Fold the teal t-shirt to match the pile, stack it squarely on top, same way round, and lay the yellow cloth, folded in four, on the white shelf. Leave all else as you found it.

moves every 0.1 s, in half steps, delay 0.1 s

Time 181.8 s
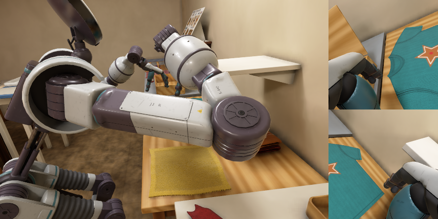C523 R523569460500600499588500547119t521486652i530630654m506630655e537558347 L480594559499600500411499454119t522514652i530370654m506370654e372604587

hold
B496501496
B487504487
B474508474
B461512461
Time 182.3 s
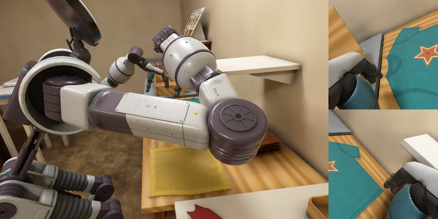C523 R522570456499600499590501544119t521486652i530630654m506630655e533558344 L481595556499600500410499456119t522514652i530370654m506370654e372604586

B451515451
B445517444
B442519441
B442520440
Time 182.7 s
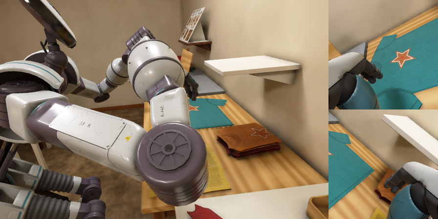C523 R502569430500600499595500530119t521486652i530630654m506630655e500558320 L476594535499600500405499470119t522514652i530370654m506370654e374604583

B444519443
B450516449
B459513457
B469509468
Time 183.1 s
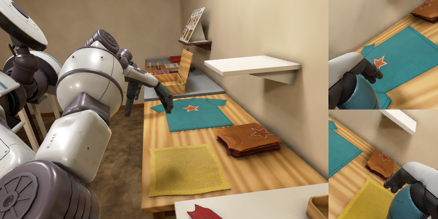C523 R476568407500600500599500514119t521486652i530630654m506630655e455558297 L468593515500600501401500486119t522514652i530370654m506370654e376604578

B481505481
hold
hold
hold
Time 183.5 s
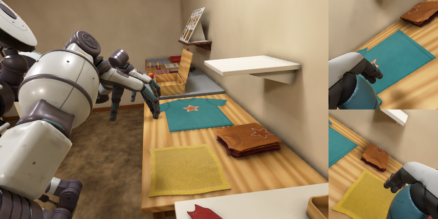C523 R468568401500600500600500509119t521486652i530630654m506630655e437558291 L465593509500600501400500491119t522514652i530370654m506370654e377604576

hold
hold
hold
hold
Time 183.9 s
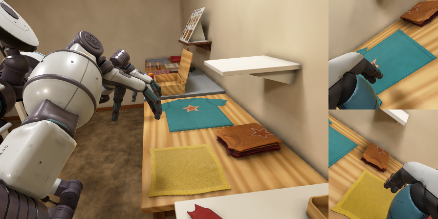C523 R469569401500600499600500509119t521486652i530630654m506630655e438558291 L466594509499600500400499491119t522514652i530370654m506370654e377604576

hold
hold
hold
hold
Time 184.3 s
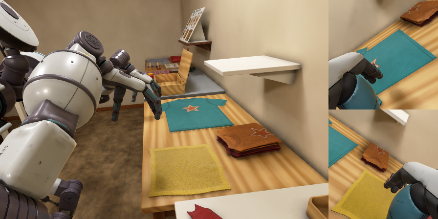C523 R469569401500600499600500509119t521486652i530630654m506630655e438558291 L466594509499600500400499491119t522514652i530370654m506370654e377604576

B499503500
B497507500
B495512500
B493517500
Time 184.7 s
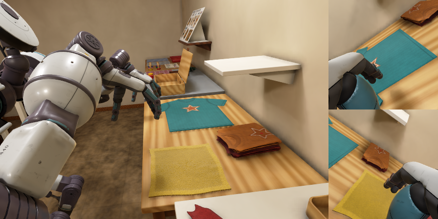C523 R468569402500600500600500509119t521486652i530630654m506630655e437558292 L466594510499600501400499491119t522514652i530370654m506370654e376604577

B491521500
B490525500
B489528500
B487531500
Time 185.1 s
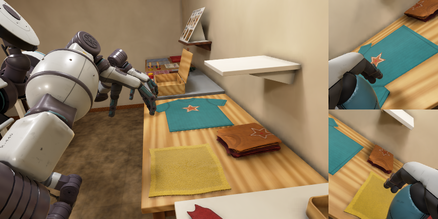C523 R464569410500600500600500509119t521486652i530630654m506630655e433558301 L461594518499600501400499491119t522514652i530370654m506370654e372604586

B486533500
B485535500
B485536499
B484537499
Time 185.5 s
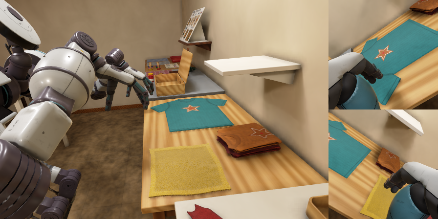C523 R456569426500600500600500509119t521486652i530630654m506630655e426558314 L453594534499600500400499491119t522514652i530370654m506370654e365604599

B484538500
B485537500
B485536500
B485535500
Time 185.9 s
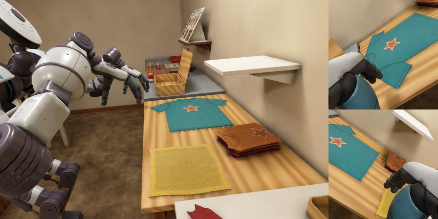C523 R447569442500600499600500509119t521486652i530630654m506630655e417558330 L445594549499600500400500491119t522514652i530370654m506370654e357604615

B486533500
B488530500
B489527500
B490524500
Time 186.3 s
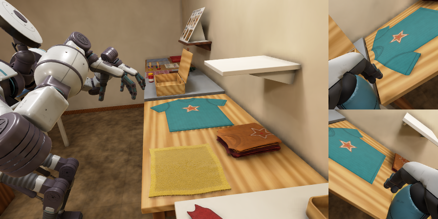C523 R440569455500600499600500509119t521486652i530630654m506630655e410558344 L438594563500600500400500491119t522514652i530370654m506370654e349604629

B491520500
B493516500
B495511500
B497507500
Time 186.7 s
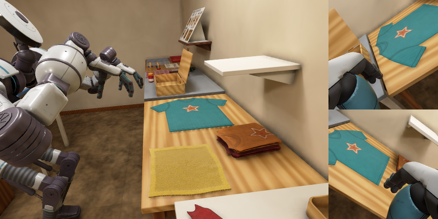C523 R436569463500600499600500509119t521486652i530630654m506630655e405558352 L434594571500600500400500491119t522514652i530370654m506370654e345604637

hold
hold
R502502498 L502500498
R512504500t500503501i500497501m500496500e496486494 L510500498t500497501i500503501m500504500e506492502
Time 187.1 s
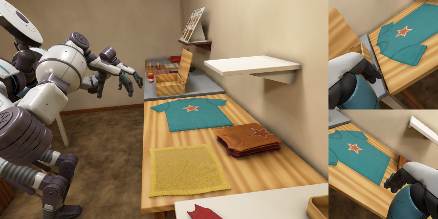C523 R436569464500600499600500509119t521486652i530630654m506630655e404558354 L433594572499600500400499491119t522514652i530370654m506370654e344604639

R524508504t500507501i500493501m500493500e494476492 L520500498t500493501i500507501m500507500e510482506
R532512504t500510501i500490501m500490500e496486494 L526500496t500490501i500510501m500510500e512474510
R534516502t500511500i500490500m500489500 L530502494t500489500i500510500m500511500e518484504
R538516502t500510500i500490500m500489500 L532502496t500490500i500510500m500511500
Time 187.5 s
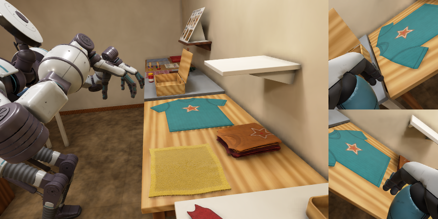C523 R441571464499600499600501509105t522495653i530620655m506622654e404555353 L438594571499600501400499491105t522505653i530380655m506378654e346601640

R540516504t500510500i500490500m500489500 L534500494t500490500i500510500m500511500
R544518504t500511500i500490500m500489500 L536502494t500489500i500510500m500511500
R544520504t500511500i500489500m500489500 L538502496t500489500i500511500m500511500
R546520504t500512500i500489500m500489500 L540504494t500488500i500511500m500511500
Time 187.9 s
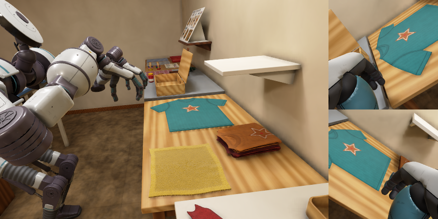C523 R450575465499600499600501509079t522508653i530607655m506608654e405557354 L445594570499600500400499491079t522492653i530393655m506393654e352601638

R548522504t500511500i500489500m500489500e504508506 L542504494t500489500i500511500m500511500
R550524504t500510500i500490500m500489500e504506506 L544506494t500490500i500510500m500510500
R550524504t500507500i500495500m500495500 L544504494t500493500i500505500m500505500
R550526506t500502500i500496500m500497500 L544506494t500498500i500504500m500504500
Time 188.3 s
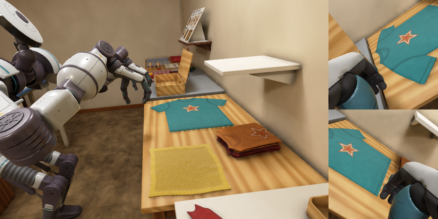C523 R461579466499600500600501509053t521521653i530594655m506594655e406559356 L455595569499600500400499491053t522479653i530406655m506406654e358602634

R552526506t500502500m500499500 L546508494t500498500
R552526504i500496500m500498500 L548506496500500498500t500498500i500504500
R552526504t499500500i500500499m500499500 L546508494t499500500i500501500
R550528504t500501500i500501500 L546508494t500499500i500499500
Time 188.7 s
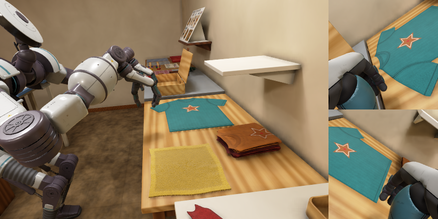C523 R472585468499600500600501509047t521523653i530590655m506592654e408563359 L465597567499600500400499491047t522476653i530410655m506408654e365603629

R550528504 L546508494
R550528504 L546510494
R550530504 L548510496
R548530504500502498500 L546510494
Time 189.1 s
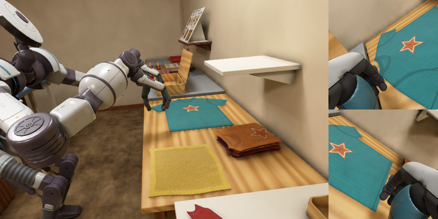C523 R482590468499600500600501509048t521524653i530592655m506592654e410566363 L474599566499600500400499491047t522476653i530408655m506408654e371604625

R546530504 L546512494
R546528504 L544512496
R544528504 L544514496
R542528506 L542516494
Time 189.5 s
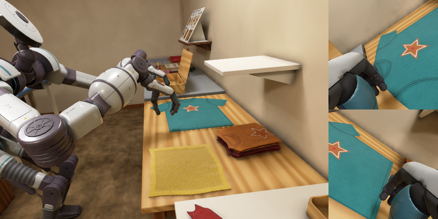C523 R494597469499600500600501508048t521524653i530592655m506592654e413569367 L485601565499600500400499491047t522476653i530408655m506408654e377604620

R540530504 L540518496
R540528502 L540518498
R538528504 L538518496
R534526504 L536520496
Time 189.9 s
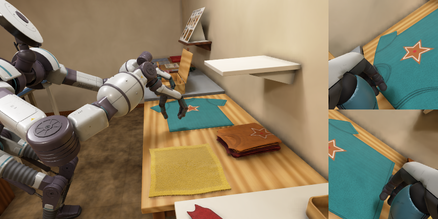C523 R503603470499600500600501508048t521524653i530592655m506592654e415572371 L494605564499600500400499491047t522476653i530408655m506408654e381604615

R532526502 L534520498
R530524502 L532518498e514510478
R528524502 L530516498e512512478
R526522502 L528518496
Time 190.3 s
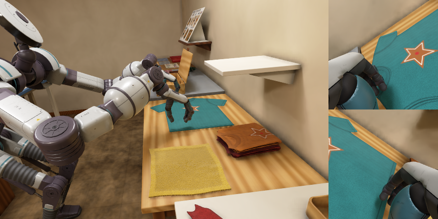C523 R510609471500600500600500508047t521524653i530592655m506592654e416575375 L501609564499600500400499491047t522476653i530408655m506408654e385605611

R524520502 L526516498
R520518502e504500508 L522514498
R516516504 L518512498
R510508502 L510508500
